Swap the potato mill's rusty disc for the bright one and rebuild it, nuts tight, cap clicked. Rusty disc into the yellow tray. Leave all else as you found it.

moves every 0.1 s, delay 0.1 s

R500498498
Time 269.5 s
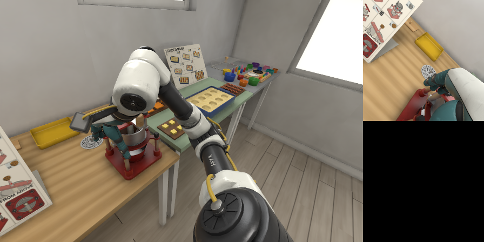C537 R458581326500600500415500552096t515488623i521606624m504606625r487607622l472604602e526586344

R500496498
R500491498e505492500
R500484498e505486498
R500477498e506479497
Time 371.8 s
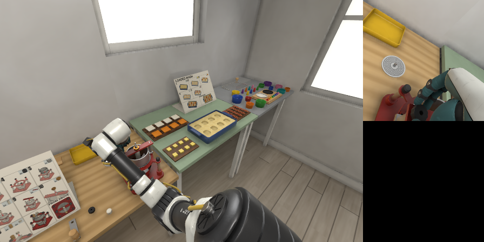C534 R429632381501600500439501580019t515528624i525561626m507564625r491540557l479540552e498622317

R501498499499442501500t500515496r499501499l500501499
R500498499499442500500
R500498499499444500500
R500498499499445501500r500502499
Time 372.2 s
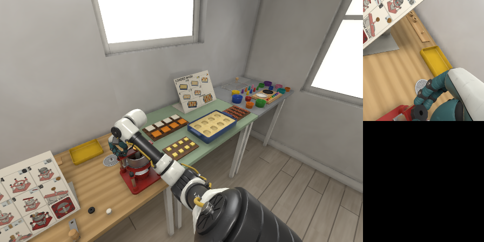C534 R429632380501600500403501523019t515528624i525561626m507564625r490541557l478542551e505616327

R500498499499447501500t500514496i498493498m499495498r500501499
R500497499499461501500t500506498i499497499m500498499
Rt500499500i500501500m500501500r500499501
R501498499500510500500t500498500i500502500m501503500
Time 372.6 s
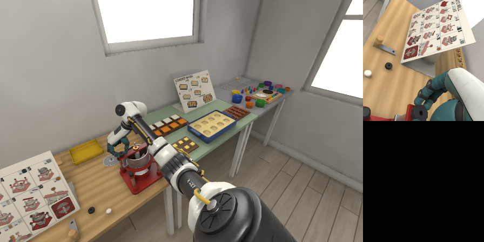C534 R429632380500600500412500453020t515527624i524562626m506564625r490542556l478542551e496604334

R501498498500534500500t500496500i500504500m500505500
R502498498500549500500t500494500i500510499m500507500r500499502l500499501
R501498498500554500500t500496500i500508499m500504500r500499504l501498505
R500498499500555500500t500499500i500505500l500499504
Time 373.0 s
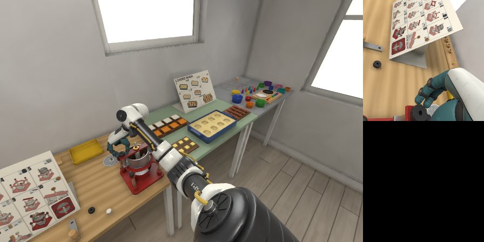C534 R429632380500600500400500498032t515522625i524569625m506570625r490541558l478541552e506613329

R498499498500557500500i499500500r500500506l500499503
R499499498500558500500t500501500l500500502
R499499499500558500500r500500504
R500499499500559500500l500500502
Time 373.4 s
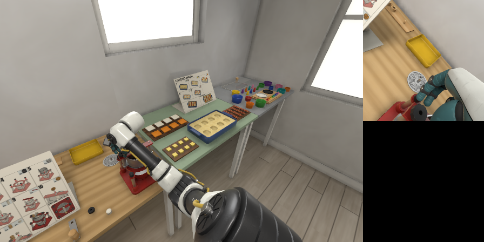C534 R429632381499600500427500569034t515522625i523571625m507571625r490541564l478540556e498622317

R500499499500560499500
R501499498500560498500r500500501l500500502
R500499498500561498500
R500499498500561498500t499506500i500495500m500496500l501499502
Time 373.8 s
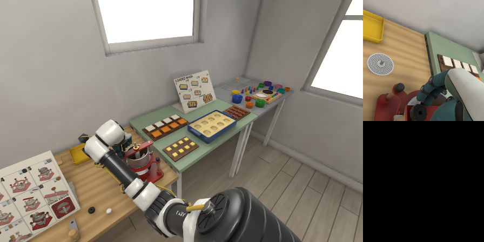C534 R430632381499600500500500600033t515522625i523571625m507571625r490540566l478540558e480620307

R500498498500561499500
R500497498500548499500t500505500i500495500m500496500
R500497498500526499500i500495500m500495500
R501498498t501500500i500495500
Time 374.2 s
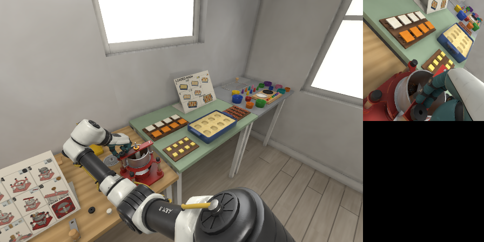C534 R430632381499600500566500575024t514527625i523565625m507566625r490540566l479539560e468610309

R501498498500500499500i500495500m499500500
R501498498500487499500t500505499i500499500m500499500l500500499
R499499498500466500500t501512497i499498498m500497498r500500498l500501498
R500499498499448500500t501513497i499497498m500495498r500500497l501500497
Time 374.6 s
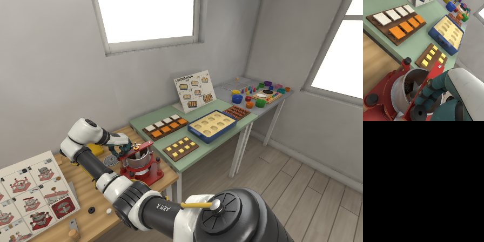C534 R430632381500600500559500580022t515527625i524563626m506565625r490540566l479539559e471613307

R501498498500441500500t500509498m500496499r500500497l501500497
R501498499500440500500t500509498i500494499r500500497l501500497
R500498499501439500500t499511497m500495498r500500497
R500498499500440500500t499512497i499493499m499494498r500500497l500500498
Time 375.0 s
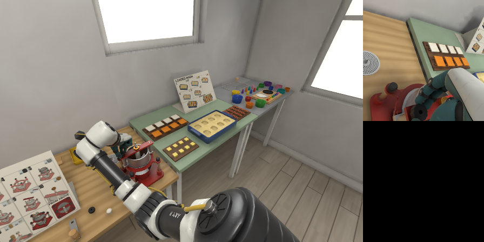C534 R430632381500600500485500599020t516529624i524564625m507564625r490540562l479539556e487623310

R500498498500441501500t500514496i499493498r500500497l500500498
R500498498499442501500l500500498
R500498498499443500500r500501497l500501498
R500498499499443500500
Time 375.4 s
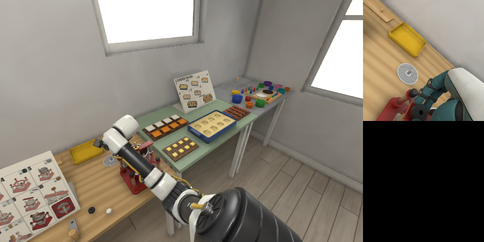C534 R429632381501600500418500557019t515529624i524563625m506564625r491540559l479539553e503619322

R500498499499443501500
R500498499499444501500r499501499l500501499
R500498499499445501500
R500497498499454501500t500508498i499496499m500497499
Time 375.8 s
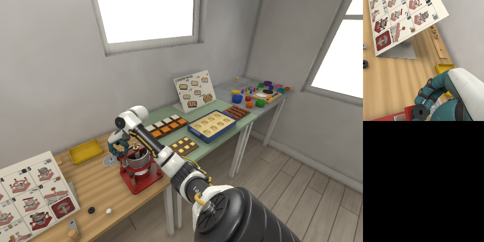C534 R429632380501600501402501483019t515529624i524563625m506564625r490541557l479541552e500608332

R500497498499474500500t500501500i500499500m500499500r501500500l500499501
R500498498500498500500t500498500i500502500m500502500
R501498498500525500500t500497500i500504500m500504500
R502499499500544500500t500495500i500508500m500507500r500499502l501500501
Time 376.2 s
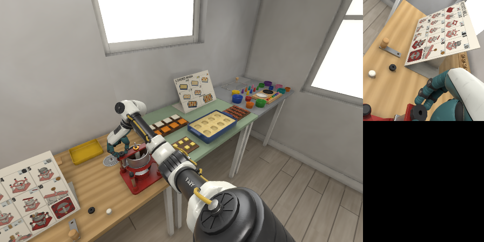C534 R429632380500600500409500458023t515526625i524564625m506565625r491542557l478540552e500606333

R501498499500553500500i500506500m500505500r499499504l500500502
R500498498500556500500t500498500l501499505
R499498498500556500500m501501500r499501504l500499504
R499499499501557500500r500500504l500500503
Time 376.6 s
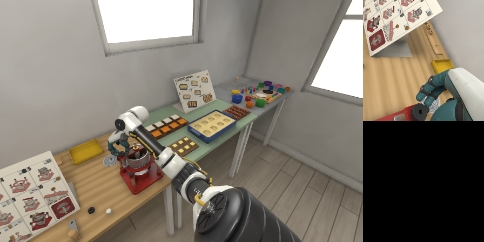C534 R429632380500600499404500529033t515522625i524571625m506570625r490541561l479539556e505617325

R499499499501557500500r500501503l500500502
R499499499501558499500r500500502
R500499499500559499500r500500502l501500502
R500499498500560499500
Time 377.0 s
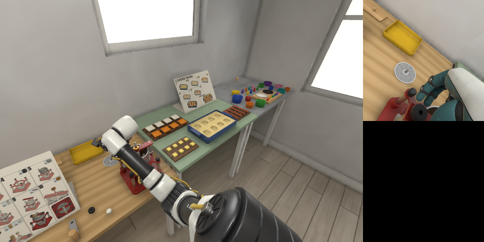C534 R429632381499600500444500583033t515522625i524571625m507571625r490541564l478539558e496623315

R501499498500561499500r500499501
R500498498500560498500t500506500i500495500m500495500
R500498498500561498500
R500498498500556498500t500506500i500495500m500495500
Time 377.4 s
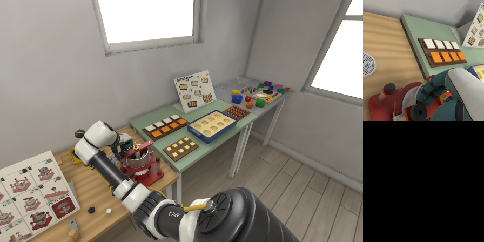C534 R430632381499600500532501595028t515525625i524568625m507568625r490540566l479539560e473616307

R501497498500536499500t500502500i500495500m500495500
Rt500499500i500495500m500495500
Ri500494500m499500500
Rt501506498i499499499m500499499
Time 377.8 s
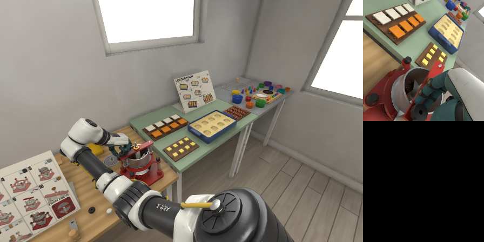C534 R430632381500600500568500573022t515526625i524563626m507564626r490540566l479539560e468610309

Rt501513497i499498499m500496498r500500498l500500498
Rt501514497i499497498m500495498r500500497
Rt501510498m500496499r500500497l501500497
Ri499494498m500495498r500500497
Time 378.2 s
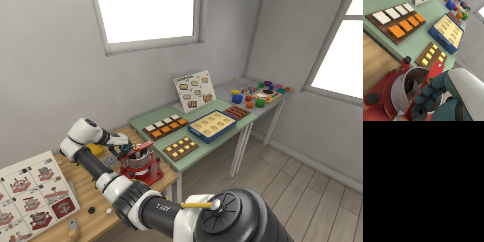C534 R430632381500600500568500573019t515529624i524564625m506564625r490540564l479539558e467609308

Rt501510497r500500497l501500497
R502497499r500500497
Rt501511497r500500497l500500498
Rr500501497l500500498
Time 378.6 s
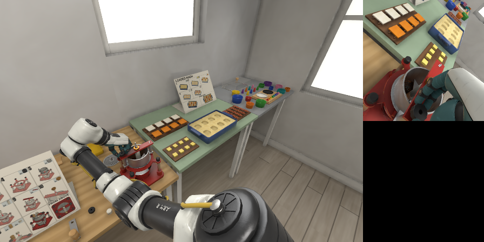C534 R430632381500600500568500573019t515529624i524563625m507563625r490540560l479539554e468610309

Rl500500498
Rt501512497m499495498r500501498l500501498
hold
R500497499500486500500i499494498r499501499
R500497499500464500500t501513497m500494498l500501499
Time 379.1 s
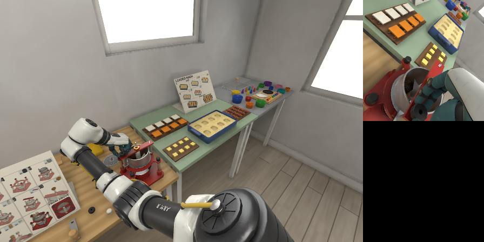C534 R430632381500600500568500573019t515529624i524563625m506563625r490541557l479540552e468610309

R501497499501447500500r500501499
R502497499501440500500i499493498r500502499l500501499
R501497499501440500500t500514496
R500497499500440500500
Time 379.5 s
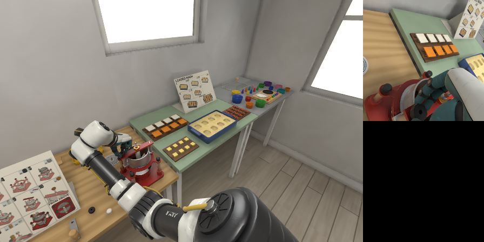C534 R430632381500600500502500600019t516529624i524563625m506563625r490543556l478541551e483622308

R499497499500441501500
R500497499500441501500
R500497498500441501500
R500497498499443500500
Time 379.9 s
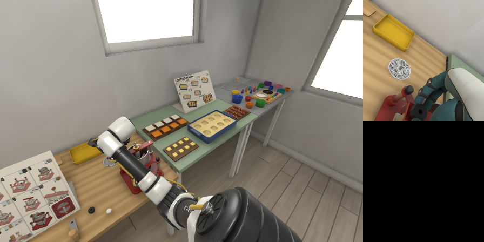C534 R430632381501600501429500571019t516529624i524563625m506563625r490543556l478542551e501621319

R500497498499443500500
R500497498499443501500
R500497498499445501500
R500497498499446501500
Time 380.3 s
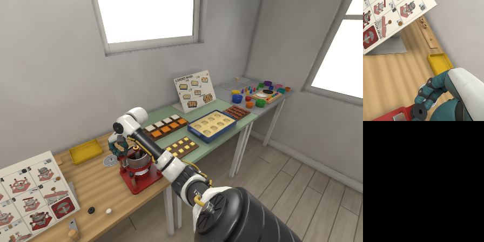C534 R429632380501600501400501500019t516529624i524563625m506563625r490543556l478542551e504611331

R500497498499456501500t500508498i499496499m500497499
R500497498499475501500t500501500i500499500m500499500
R501497498499501500500t500498500i500502500m500502500
R501497498500527499500t500496500i500504500m500504500
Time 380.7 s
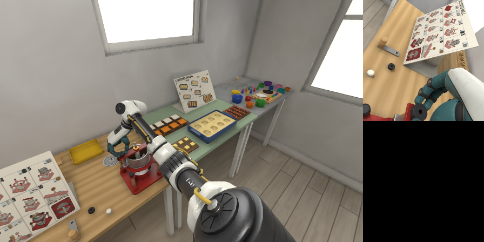C534 R430632380500600500412500453021t516528625i525564625m506563625r490543556l478542551e497604333

R502498498500545500500t500495500i500507500m500507500r500499502l500499501
R501498498500553500500t500496500r500498504l500499504
R500499498500556500500i499503500r500497505l500499503
R498499498500557500500r500499506l501499505
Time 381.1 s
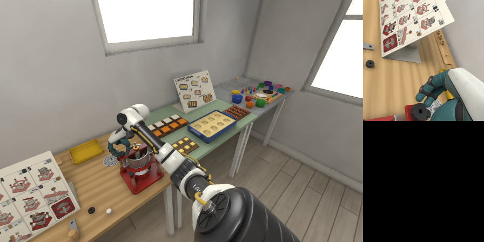C534 R430632381501600500401501511032t516523625i524570625m506570625r490541559l478541553e506615328

R499499499501557500500t499500500
R499498499501558500500r500500504l500500503
R500499499501558500500l500500502
R500499499500559499500r500500502
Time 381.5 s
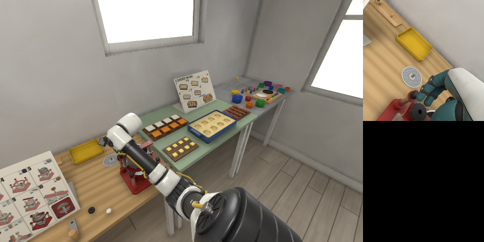C534 R430632381499600500438500578033t515523625i523571625m506571625r490540565l478540558e495623314

R501499498500560499500r500500501
R500498498500560498500l501500501
R500499498500560498500t500506500i500495500m500495500l501499501
R500499498500561499500
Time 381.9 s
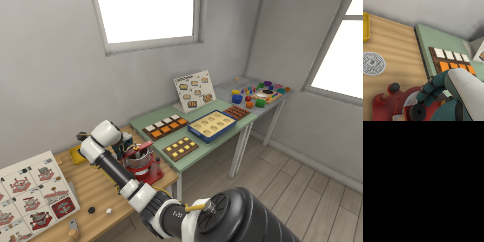C534 R430632381499600500515501599033t515523625i523571625m506571625r490540566l479540559e476618307

R500498498500553499500t500506500i500495500m500495500
R500497498500532498500t501500500i500495500m500495500
Ri500495500m500495500
Ri500494500m500495500
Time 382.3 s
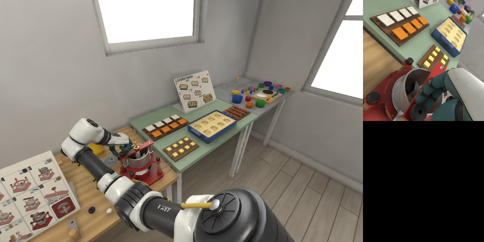C534 R430632381500600500568500573023t514526625i524564626m506564625r490540566l479539559e468609309

R501498498500492500500t501504499i500499499m500499499
R500498498500472500500t501510498i499498499m500498499r500500499l500500499
R500499498500453500500t501516496i499495498m500496498r500500497l500500497
R500498498500443500500t501516496i499493498m500494498
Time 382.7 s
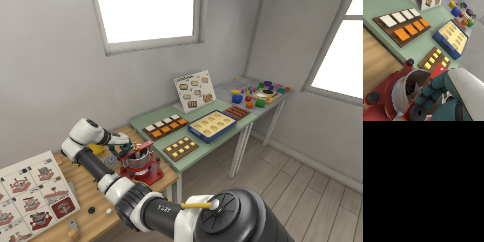C534 R430632381500600500549500587020t515527624i524563625m506562625r490540565l479539559e473616307

R501498499500441500500i499492498m500494497r500500497l501501497
R500498499500440500500t500514496m500493497r500500497l501501497
R500498499500440501500r500500497
R500498498500441501500r500500497l500500498
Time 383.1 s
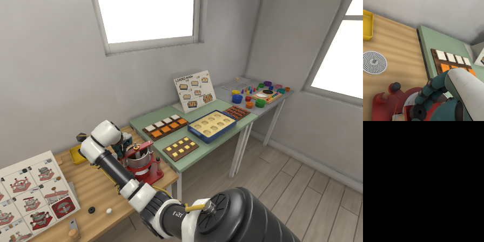C534 R430632381501600500470500595019t516528624i524563626m506562625r490540561l479540555e491623312

R500498498500442500500
R500498498499443500500t499514496r500501497l500500498
R500498498499443500500
R500498498499443501500
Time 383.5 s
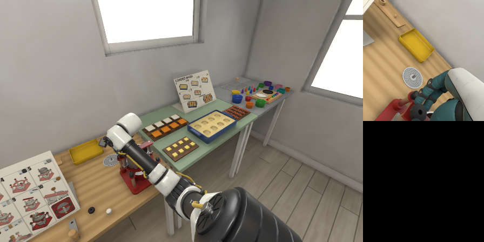C534 R429632381501600501411501545019t515529624i524563626m506562625r490541558l479540553e505617325

R500498498499444501500r499501499l500501499
R501498499499446500500
R501498498499449500500t500511497i499494498m500495498r500501499
R500497498499466501500t500504499i500498499m500498499r501500500
